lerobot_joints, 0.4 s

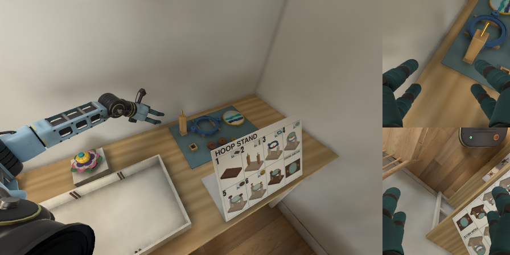R joints -31 83 61 131 -75 116 129, 309 -361 370, 0 0 -100, 0 100 0, 112, tips 19 -66 131, 19 66 131, -19 66 131, -19 -66 131. L joints 33 72 -43 96 -111 37 -85, 595 383 191, 69 -18 -70, -25 -97 -1, 70, tips 19 43 131, 19 -43 131, -19 -43 131, -19 43 131. Torso joints 780. Base. Head 20 46. Camera 131 27 681, 65 24 -72, 34 -94 0
{"right_j1.pos": -31.4, "right_j2.pos": 83.1, "right_j3.pos": 60.7, "right_j4.pos": 131.0, "right_j5.pos": -74.5, "right_j6.pos": 115.5, "right_j7.pos": 129.4, "right_grip.pos": 100, "right_thumb_x.pos": 18.6, "right_thumb_y.pos": -65.8, "right_thumb_z.pos": 131.2, "right_index_x.pos": 18.6, "right_index_y.pos": 65.7, "right_index_z.pos": 131.2, "right_middle_x.pos": -18.6, "right_middle_y.pos": 65.7, "right_middle_z.pos": 131.2, "right_ring_x.pos": -18.6, "right_ring_y.pos": -65.7, "right_ring_z.pos": 131.2, "left_j1.pos": 32.9, "left_j2.pos": 71.7, "left_j3.pos": -43.0, "left_j4.pos": 95.6, "left_j5.pos": -110.5, "left_j6.pos": 37.3, "left_j7.pos": -84.6, "left_grip.pos": 63, "left_thumb_x.pos": 18.6, "left_thumb_y.pos": 43.1, "left_thumb_z.pos": 131.3, "left_index_x.pos": 18.6, "left_index_y.pos": -43.0, "left_index_z.pos": 131.2, "left_middle_x.pos": -18.6, "left_middle_y.pos": -43.1, "left_middle_z.pos": 131.1, "left_ring_x.pos": -18.6, "left_ring_y.pos": 42.7, "left_ring_z.pos": 131.3, "t1.pos": 779.6, "forward.pos": 0.0, "left.pos": 0.0, "turn_left.pos": 0.0, "pan.pos": 20.0, "tilt.pos": 45.7}

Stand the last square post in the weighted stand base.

{"right_j1.pos": -31.3, "right_j2.pos": 83.0, "right_j3.pos": 60.9, "right_j4.pos": 131.4, "right_j5.pos": -74.3, "right_j6.pos": 115.7, "right_j7.pos": 129.7, "right_grip.pos": 100, "right_thumb_x.pos": 18.6, "right_thumb_y.pos": -65.8, "right_thumb_z.pos": 131.2, "right_index_x.pos": 18.6, "right_index_y.pos": 65.7, "right_index_z.pos": 131.2, "right_middle_x.pos": -18.6, "right_middle_y.pos": 65.7, "right_middle_z.pos": 131.2, "right_ring_x.pos": -18.6, "right_ring_y.pos": -65.7, "right_ring_z.pos": 131.2, "left_j1.pos": 32.6, "left_j2.pos": 72.1, "left_j3.pos": -43.0, "left_j4.pos": 95.9, "left_j5.pos": -110.2, "left_j6.pos": 36.9, "left_j7.pos": -84.6, "left_grip.pos": 62, "left_thumb_x.pos": 18.6, "left_thumb_y.pos": 42.5, "left_thumb_z.pos": 130.9, "left_index_x.pos": 18.6, "left_index_y.pos": -43.4, "left_index_z.pos": 131.2, "left_middle_x.pos": -18.6, "left_middle_y.pos": -43.4, "left_middle_z.pos": 131.1, "left_ring_x.pos": -18.6, "left_ring_y.pos": 42.7, "left_ring_z.pos": 131.2, "t1.pos": 779.6, "forward.pos": 24.0, "left.pos": -6.9, "turn_left.pos": -2.6, "pan.pos": 19.9, "tilt.pos": 45.8}
